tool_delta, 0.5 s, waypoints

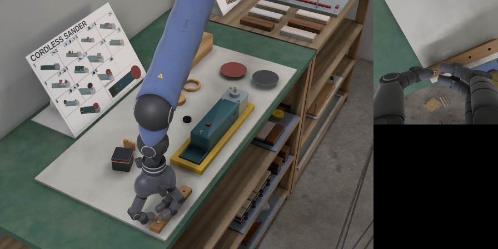R -86 1116 978, -1 100 0, 85 1 52, 9, tips 0 -16 158, 15 15 160, -15 15 160. Base. Camera 1158, 0 63 77, 100 0 0

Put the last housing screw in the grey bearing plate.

R499500512500500501500t500499500i500500500m500501500 B500500500
